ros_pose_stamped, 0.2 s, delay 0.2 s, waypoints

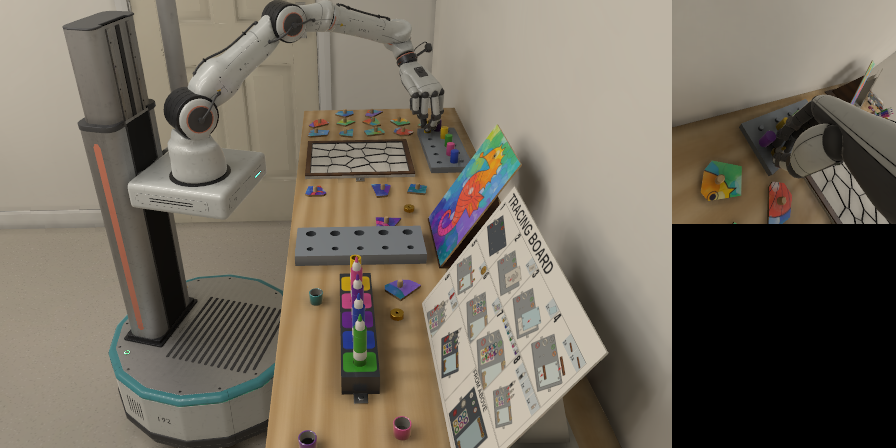R 627 458 47, 4 -3 -100, 73 -68 5, 8, tips 21 51 177, 34 79 179, 9 81 178, -14 57 94, -31 56 84. Base. Camera 869 -1342 766, -25 82 -52, 96 28 -2
pose: {position: {x: 0.6273, y: 0.4583, z: 0.0466}, orientation: {x: 0.917, y: 0.398, z: 0.013, w: 0.020}}
gripper: {position: 0.0078}
thumb: {thumb_x: 0.0212, thumb_y: 0.0509, thumb_z: 0.1769}
index: {index_x: 0.0343, index_y: 0.0792, index_z: 0.1788}
middle: {middle_x: 0.0088, middle_y: 0.0808, middle_z: 0.1780}
ring: {ring_x: -0.0137, ring_y: 0.0569, ring_z: 0.0941}
little: {little_x: -0.0306, little_y: 0.0559, little_z: 0.0843}
base: {forward: 0.0000, left: 0.0000, turn_left: 0.000}

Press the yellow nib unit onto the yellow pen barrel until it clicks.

pose: {position: {x: 0.6272, y: 0.4590, z: 0.0537}, orientation: {x: 0.917, y: 0.398, z: 0.012, w: 0.020}}
gripper: {position: 0.0000}
thumb: {thumb_x: 0.0221, thumb_y: 0.0586, thumb_z: 0.1743}
index: {index_x: 0.0332, index_y: 0.0759, index_z: 0.1768}
middle: {middle_x: 0.0088, middle_y: 0.0751, middle_z: 0.1767}
ring: {ring_x: -0.0137, ring_y: 0.0569, ring_z: 0.0900}
little: {little_x: -0.0295, little_y: 0.0564, little_z: 0.0808}
base: {forward: 0.0001, left: -0.0005, turn_left: 0.000}
